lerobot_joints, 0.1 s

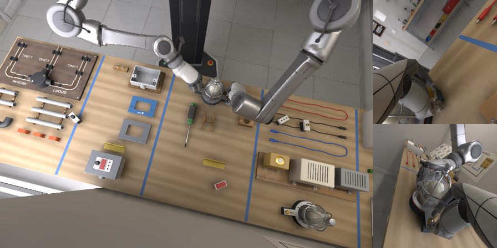R joints 41 42 -89 118 -4 -42 72, 464 13 893, 8 23 -97, 67 70 22, 5, tips 16 36 134, 17 67 136, 6 47 81, -11 43 72. L joints 76 35 -117 65 -49 77 4, 517 167 866, -8 -23 -97, 95 -32 0, 13, tips 15 -30 134, 16 -69 135, 7 -49 67, -11 -46 60. Torso joints 854. Base. Camera 865 -52 1675, -27 2 -96, 2 100 2
{"right_j1.pos": 41.2, "right_j2.pos": 42.5, "right_j3.pos": -88.9, "right_j4.pos": 117.7, "right_j5.pos": -4.5, "right_j6.pos": -42.1, "right_j7.pos": 71.8, "right_grip.pos": 4, "right_thumb_x.pos": 16.1, "right_thumb_y.pos": 35.9, "right_thumb_z.pos": 134.1, "right_index_x.pos": 16.5, "right_index_y.pos": 66.5, "right_index_z.pos": 135.7, "right_middle_x.pos": 6.3, "right_middle_y.pos": 46.9, "right_middle_z.pos": 80.7, "right_ring_x.pos": -10.7, "right_ring_y.pos": 43.2, "right_ring_z.pos": 71.8, "left_j1.pos": 76.1, "left_j2.pos": 34.8, "left_j3.pos": -117.4, "left_j4.pos": 64.7, "left_j5.pos": -49.2, "left_j6.pos": 76.9, "left_j7.pos": 3.9, "left_grip.pos": 12, "left_thumb_x.pos": 15.2, "left_thumb_y.pos": -29.8, "left_thumb_z.pos": 133.6, "left_index_x.pos": 16.4, "left_index_y.pos": -68.7, "left_index_z.pos": 134.9, "left_middle_x.pos": 7.2, "left_middle_y.pos": -48.8, "left_middle_z.pos": 67.5, "left_ring_x.pos": -10.9, "left_ring_y.pos": -46.3, "left_ring_z.pos": 60.1, "t1.pos": 853.9, "forward.pos": 0.0, "left.pos": 0.0, "turn_left.pos": 0.0}

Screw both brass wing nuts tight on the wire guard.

{"right_j1.pos": 46.3, "right_j2.pos": 44.6, "right_j3.pos": -92.1, "right_j4.pos": 117.8, "right_j5.pos": -1.1, "right_j6.pos": -34.6, "right_j7.pos": 66.0, "right_grip.pos": 0, "right_thumb_x.pos": 18.8, "right_thumb_y.pos": 48.1, "right_thumb_z.pos": 130.4, "right_index_x.pos": 15.5, "right_index_y.pos": 63.5, "right_index_z.pos": 134.7, "right_middle_x.pos": 6.3, "right_middle_y.pos": 46.8, "right_middle_z.pos": 80.7, "right_ring_x.pos": -10.6, "right_ring_y.pos": 43.2, "right_ring_z.pos": 72.0, "left_j1.pos": 76.0, "left_j2.pos": 34.8, "left_j3.pos": -117.4, "left_j4.pos": 64.8, "left_j5.pos": -49.3, "left_j6.pos": 76.8, "left_j7.pos": 3.9, "left_grip.pos": 12, "left_thumb_x.pos": 15.3, "left_thumb_y.pos": -30.6, "left_thumb_z.pos": 132.5, "left_index_x.pos": 16.5, "left_index_y.pos": -69.1, "left_index_z.pos": 134.6, "left_middle_x.pos": 7.2, "left_middle_y.pos": -48.7, "left_middle_z.pos": 68.2, "left_ring_x.pos": -10.9, "left_ring_y.pos": -45.5, "left_ring_z.pos": 60.8, "t1.pos": 853.8, "forward.pos": 0.0, "left.pos": 0.0, "turn_left.pos": 0.0}
